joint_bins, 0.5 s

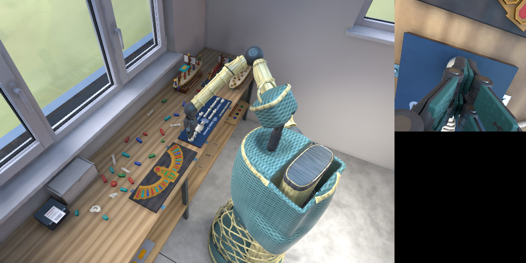R joints 123 21 50 117 -70 -55 -32, 616 7 56, 0 1 -100, 94 35 1, 0. Torso joints 522. Base. Camera -272 764 1348, 50 -46 -73, -67 -74 1

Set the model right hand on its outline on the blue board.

130 131 132 127 132 123 125 123 129 128 128 128
